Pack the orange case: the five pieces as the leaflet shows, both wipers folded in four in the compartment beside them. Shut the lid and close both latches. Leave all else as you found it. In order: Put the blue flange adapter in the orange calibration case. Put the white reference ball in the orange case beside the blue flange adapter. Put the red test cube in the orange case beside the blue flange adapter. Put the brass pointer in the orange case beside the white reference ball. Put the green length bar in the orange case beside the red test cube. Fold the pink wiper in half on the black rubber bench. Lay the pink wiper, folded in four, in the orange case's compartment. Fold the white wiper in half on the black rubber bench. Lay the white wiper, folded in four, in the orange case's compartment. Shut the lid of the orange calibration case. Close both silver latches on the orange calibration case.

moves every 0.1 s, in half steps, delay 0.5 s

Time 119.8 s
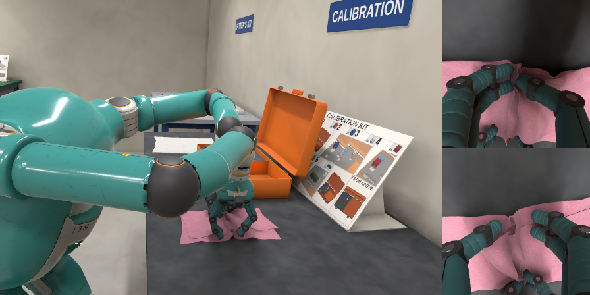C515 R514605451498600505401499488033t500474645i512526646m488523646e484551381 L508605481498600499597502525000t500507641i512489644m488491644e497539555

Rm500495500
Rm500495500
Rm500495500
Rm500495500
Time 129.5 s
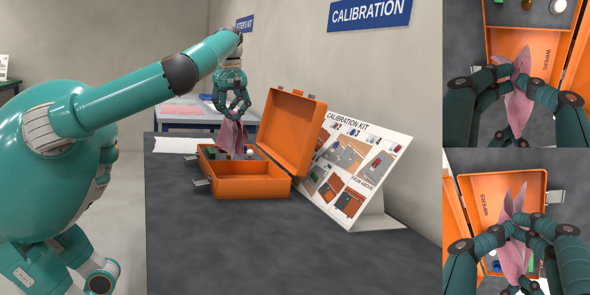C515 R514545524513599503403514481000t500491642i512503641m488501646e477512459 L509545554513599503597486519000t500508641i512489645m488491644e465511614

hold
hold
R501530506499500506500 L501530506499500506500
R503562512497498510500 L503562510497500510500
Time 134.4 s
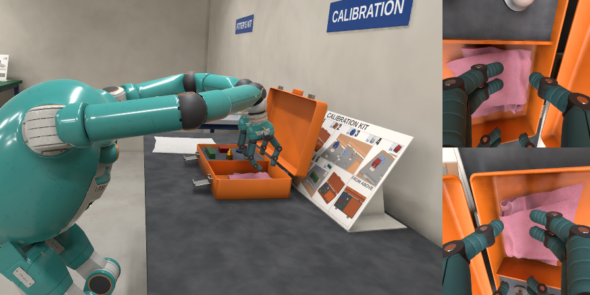C515 R543582531526596505405526481032t500475645i512524646m488524646e483533469 L536582562525597505595474520031t500525645i512476647m488476647e472528616

hold
hold
B499503500
B498506500
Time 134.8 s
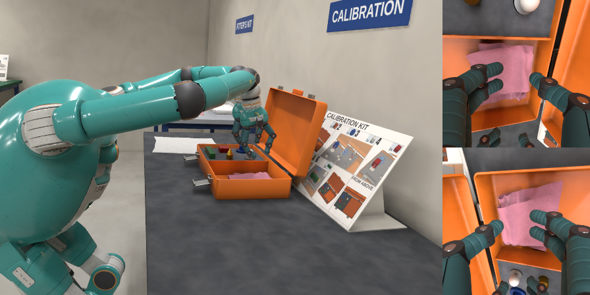C515 R537573530526596505405526481032t500475645i512524646m488524646e482527466 L531572561526597505595474520032t500525645i512476647m488476647e470524617

L500500502 B498509500
B497512500
B496515500
L500500500 B495517500
B495519500
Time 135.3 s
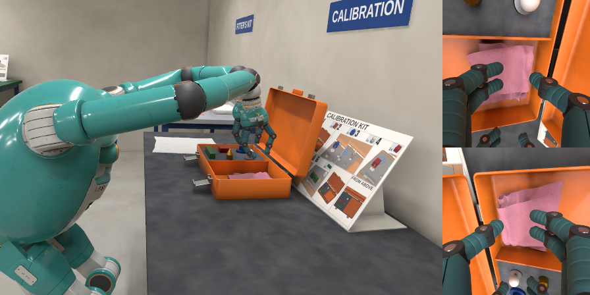C515 R538573530525597505405526481032t500475645i512524646m488524646e482528466 L531573561525597505595474520032t500525645i512476647m488476647e470525617

B494522500
B493525500
B493527501
B492529501
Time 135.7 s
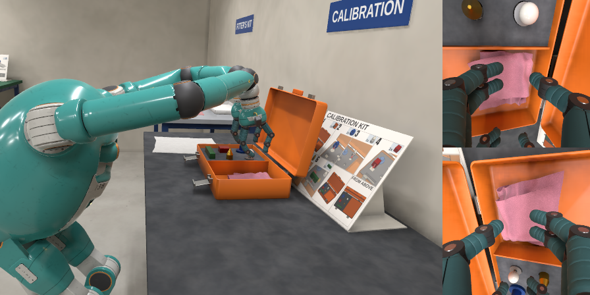C515 R536573535525597505405526481032t500475645i512524646m488524646e480528471 L530573566525597505595474520032t500525645i512476647m488476647e469525622

B492530500
B492532500
B491534500
B490535500
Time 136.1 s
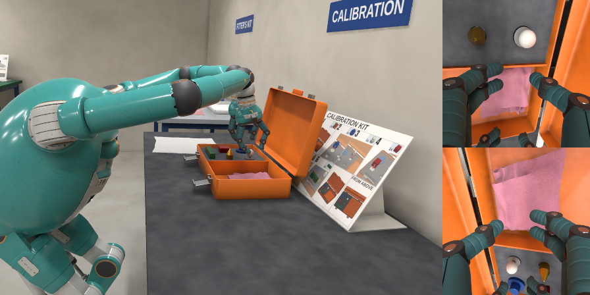C515 R534573545525597505405526481032t500475645i512524646m488524646e478528481 L528573575525597505595474520032t500525645i512476647m488476647e466525631

B490536500
B490538501
B490538501
B489539500
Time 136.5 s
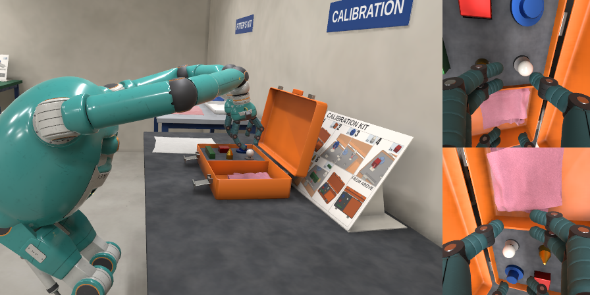C515 R530573560525597505405526481032t500475645i512524646m488524646e474528498 L524573591525597505595474520032t500525645i512476647m488476647e462525649

B489539500
B490539500
B490539500
R502500500 B490539500
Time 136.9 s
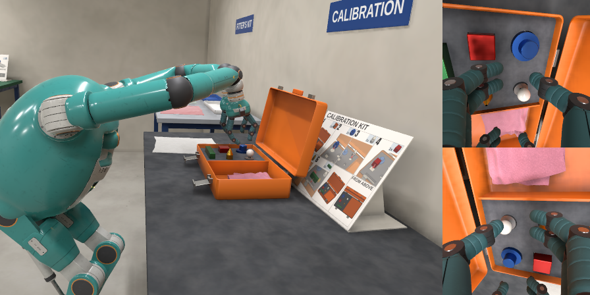C515 R526573574526597505405526480032t500475645i512524646m488524646e470528510 L520572605525597505595474520032t500525645i512476647m488476647e459525661

B489538501
B490537501
B490536500
B490535500
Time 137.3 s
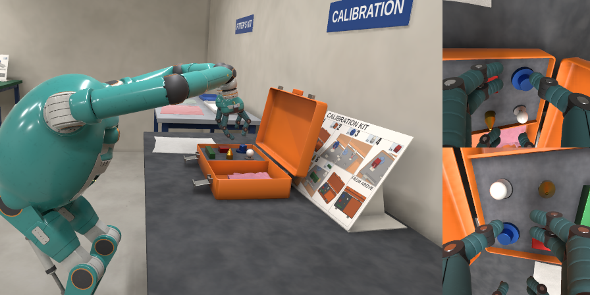C515 R521573592526597505405526480032t500475645i512524646m488524646e466528528 L515572623525597505595474520032t500525645i512476647m488476647e454525678

B491534500
B492532500
B492531500
B492529501
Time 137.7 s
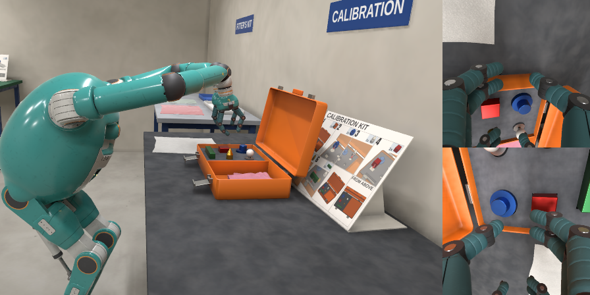C515 R516573611526597505406526480032t500475645i512524646m488524646e461528549 L510572642525597505594474520032t500525645i512476647m488476647e448525699

B492527500
B493524500
B494522500
B495520500
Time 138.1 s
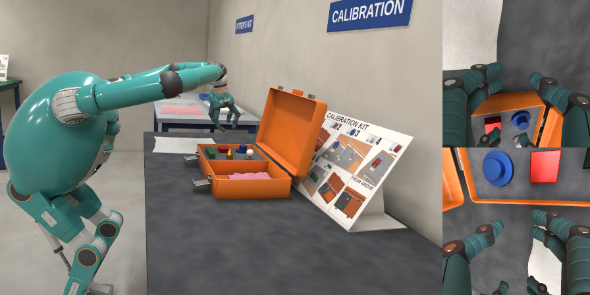C515 R513573626526597505405526480032t500475645i512524646m488524646e457528564 L506573657525597505595474520032t500525645i512476647m488476647e445525714

B496517500
B496514500
B497512500
B498509500
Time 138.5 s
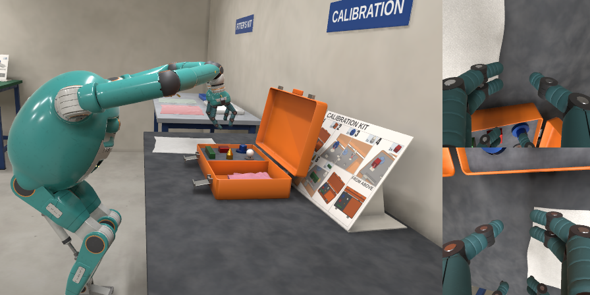C515 R509573638526597505406526480032t500475645i512524646m488524646e454528575 L503573669525597505594474520032t500525645i512476647m488476647e441525725

B498506501
hold
hold
hold
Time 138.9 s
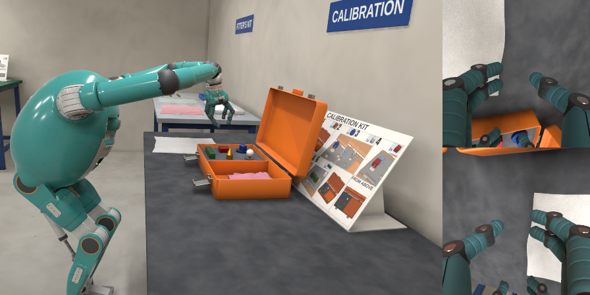C515 R508573644525597505406526480032t500475645i512524646m488524646e452528580 L502573675525597505594474520032t500525645i512476647m488476647e440525730

hold
hold
hold
hold
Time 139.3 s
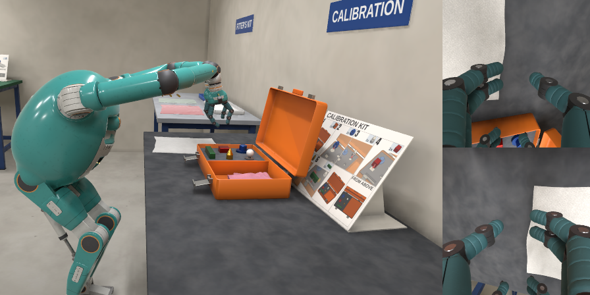C515 R507573647526597505406526480032t500475645i512524646m488524646e452528583 L501573678525597505594474520032t500525645i512476647m488476647e439525733

R469500511500520504500t500496500i500503500m500503500 L498504502500520504500t500504500i500496500m500496500
R437502522499540506500t500495500i500504500m500504500 L498506504499540506500
R425500528499548508500t500493500i500507500m500507500 L497506506499548506500t500507500i500493500m500493500
R427500527499548508500t500496500i500504500m500504500 L497506506499548506500t500503500i500496500m500496500
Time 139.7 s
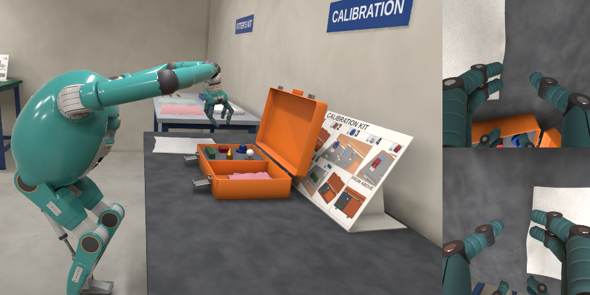C515 R507573647525597505406526480032t500475645i512524646m488524646e452528583 L501573678525597505594474520032t500525645i512476647m488476647e439525733

R425502526501548508500t500494500i500506500m500506500e494486523 L498508504501550508500t500506500i500494500m500494500
R427502527501548508500t500496500e492486523 L498508504501550508500t500504500
R427500525503548508500t500496500i500504500m500505500e494490521 L496508502501548506500t500505500i500495500m500496500
R427502525503548508500m500503500e494494517 L496508504503548506500i500497500m500497500
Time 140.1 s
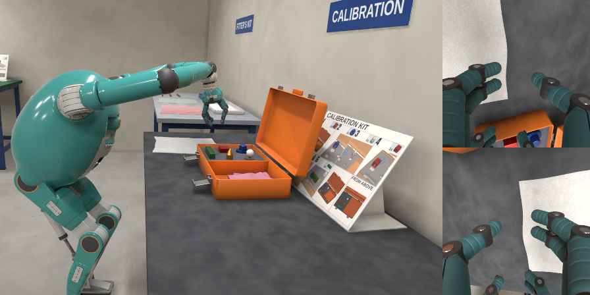C515 R498573650523597500403523498038t500472645i512527647m488527647e451527584 L500573678523597501597477502038t500528645i512473647m488473647e439526735

R427500525503548508500e494492521 L498506504503548506500
R427502525503548508500t500499500i500501500 L498508502503548506500
R427504525505548507500 L498508502505548507500
R427506525505548507500 L496508502506548505500
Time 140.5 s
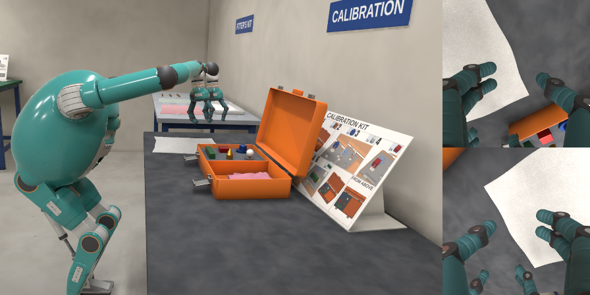C515 R480573657516599494409517538050t500466645i512533647m488533647e450524590 L499576679515599493591484461050t500534645i512467647m488467647e438529736

R427510523505548507500 L496508500506548505500
R427514525505550507500e495496512 L496508502506548505500
R429516523508550505500e495492510 L498508502506548503500
R427518523508548503500e495494510 L496508502506548503500
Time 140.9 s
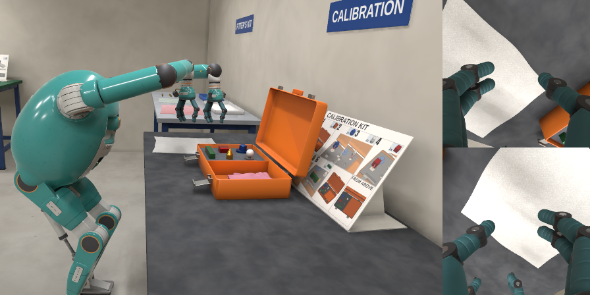C515 R464574662508599492428511568053t500464645i512534647m488535646e448522593 L499577680507599493571490431054t500536645i512465647m488465647e440530735

R425518522508548503500 L496508500508548503500
R433518521506546503500 L496508502508544501500
R461510512504530502500 L500502502504526500500
R487504505
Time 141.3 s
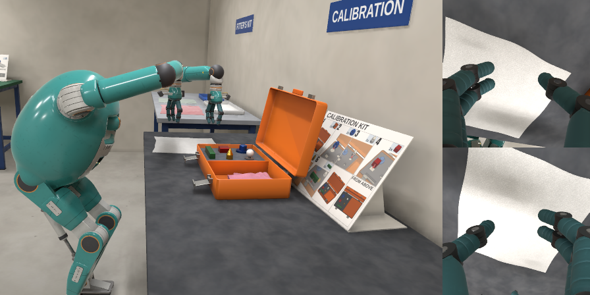C515 R450576667503600495453506588053t500464645i512534646m488535646e448522596 L498578680502600495546494412054t500536645i512465647m488465647e441531733

hold
R500500500
R500506500 L498506500
R502532500502500500500 L498534500
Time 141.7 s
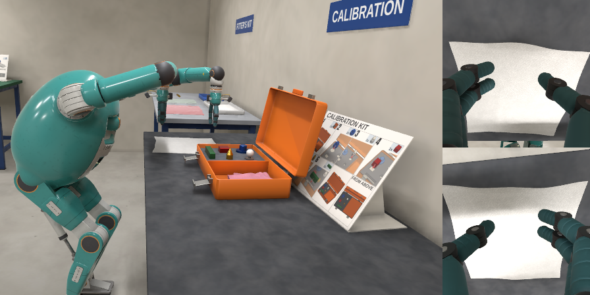C515 R434580672501600499486501599053t500464645i512535646m488535646e446521599 L497580680500600500513500401054t500536645i512465647m488465647e443532732

R502562500 L500564500502500500500e502518504
R502574500502500500500 L500576500
R502574500e510536499 L500574500502500498500
R502564500502500500500e508532501 L500564500
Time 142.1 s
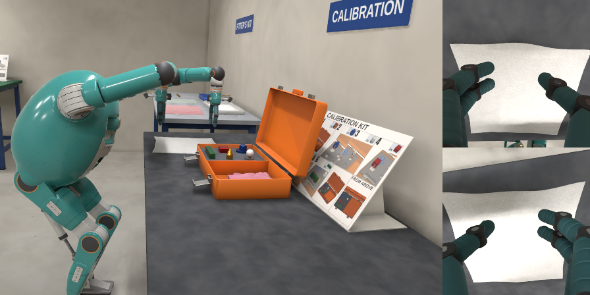C515 R434580672500600500487500599053t500464645i512535646m488535646e446521599 L497580680500600500513500401054t500536645i512465647m488465647e443532731

R500554500e506528503 L500554500
R500544500e504522504 L500544500
R500534500 L500534500
R500520500 L500520500
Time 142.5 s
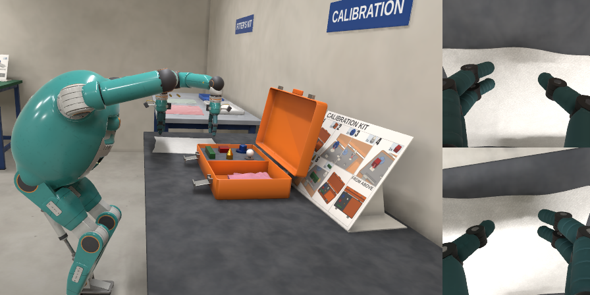C515 R435595672500600501487499599053t500464645i512535646m488535646e449529599 L497595680500600501513501401054t500536645i512465647m488465647e443538733

hold
hold
R500510500 L500512502
R500508500t500503501i500496500m500496500 L500510502500500502500t500496500i500504500m500504500
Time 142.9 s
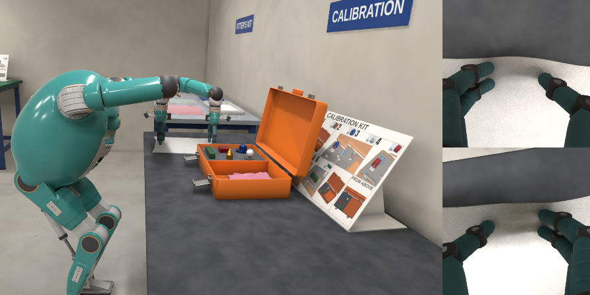C515 R435605672500600502487498599053t500464645i512535646m488535646e450534600 L497605680500600501513501401054t500536645i512465646m488465647e444542733

Rt500504500i500495500m500495500 Li500505500m500505500
hold
Rt500505500i500495500m500495500 Lt500500501m500505500
Rt500500501m500495500 Lm500505500
Ri500495500m500495500 Lm500505500
Ri500495500m500495500 Li500499500m500505500
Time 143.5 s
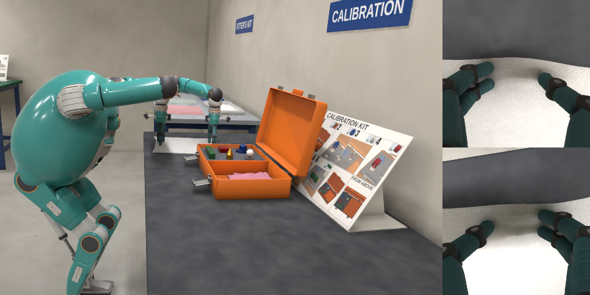C515 R435605672500600501487499599053t500464645i512534646m488534646e449534600 L497605680501600502513501401053t500536645i512465646m488465647e444542733

Ri500495500m500495500 Lt500499500i500499500m500505500
Ri500495500m500495500
Rt500501500i500495500m500495500 Li500501500m500501500
Ri500495500m500495500 Lt500486497i500510499m500511498
Ri500495500m500495500 Lt500473492i500520495m500521494
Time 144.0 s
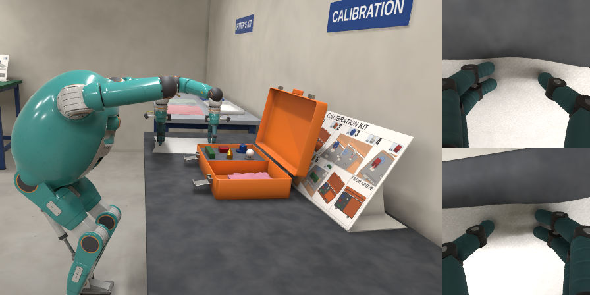C515 R435605672500600501487499599048t500464646i512529646m488528647e449534600 L497605680501600501513501401052t500536646i512466647m488468647e444542733

Rt500501500i500494500m500495500 Lt500464486i500528492m500529491
Ri500499500m500495500 Lt500471488i500528492m500526492
Rt500501500m500495500 Lt500482492i500523493m500518494
Rm500495500 Lt500490498i500515496m500513497
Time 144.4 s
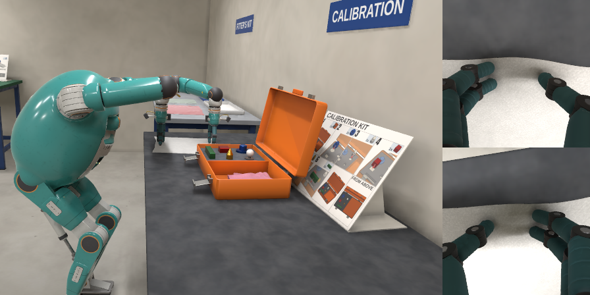C515 R435605672500600501487499599045t500463646i512527647m488523647e449534600 L497605680501600501513501401052t500536646i512466646m488468647e444542733

Rm500495500 Lt500491498i500513497m500510498
Rm500495500 Lt500490497i500515496m500510498
Rm500494500 Lt500487495i500517494m500511496
Rm500498499 Lt500485493i500518492m500511496
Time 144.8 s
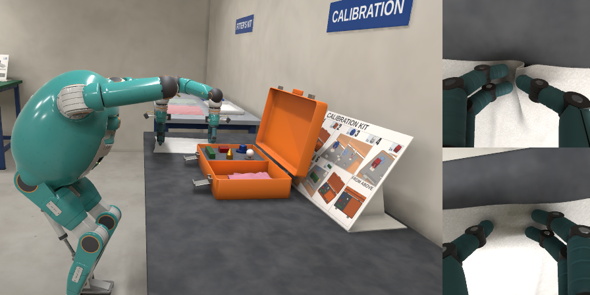C515 R435605673500600502487498599042t500463645i512526647m488518647e449534600 L497606680500600502513502401000t500504635i512488641m488492640e444542733

R500510496t500515497i500489497m500489495 Lt500485492i500519492m500512495
Rt500528492i500480493m500480490 Lt500484491i500520491
Rt500536487i500473489m500476487 Lm500513493
Rt500531488i500478492m500481491 Lt500484490i500521490m500513493
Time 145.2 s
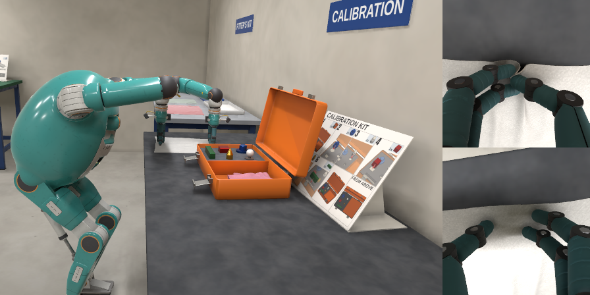C515 R435605673500600502487498599041t500463645i512527647m488514647e449534600 L497605680500600501513501401000t500502637i512491643m488500640e444542733

Rt500518493i500484495m500485495 Lt500484490
Rt500517493i500491499 Lm500513493
Rt500518492i500493499m500482493 Lt500483490
Rt500520490i500492497m500481491
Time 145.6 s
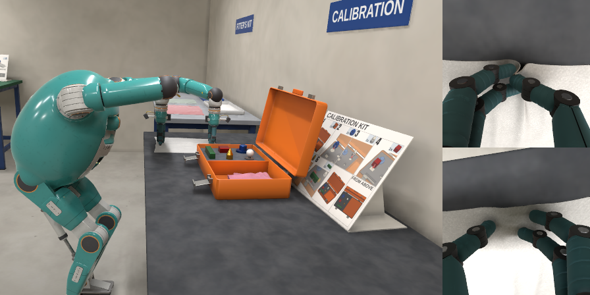C515 R435605672500600501487499599013t500478642i512514643m488501641e450535600 L497605680500600501513501401000t500501639i512492644m488501641e444542733

R502500500i500492497m500481491
R502494500t500514494i500499500m500491496 L502502502t500492495i500513494m500505497
R502488500498500500500t500504500i500511504m500508501 L502494504498500500500t500504502i500503499m500494502
R500484502t500488504i500527507m500528504 L499488506t500522506i500487502m500478505
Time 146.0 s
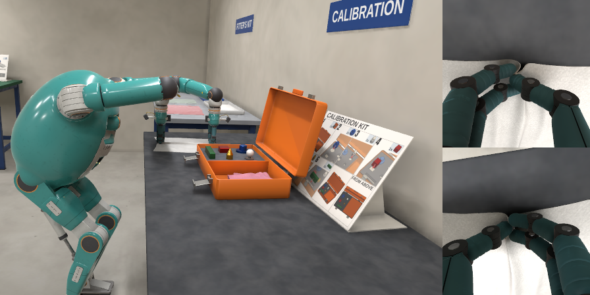C515 R434606672500600502487498599000t500487641i512499639m488497642e450535600 L497605680500600501513501401000t500501639i512492644m488502641e444542733

R497486506498500500500t500485503i500529506m500531503 L497486508498500500500t500529506i500480502m500478504
R497488508t500484503m500526502 L497486508t500532505i500478501m500477503
R497490508t500493501i500510501m500512501 L497490510t500514501i500489500m500486501
R500494504i500503500m500503500 L499494506t500503500i500497500
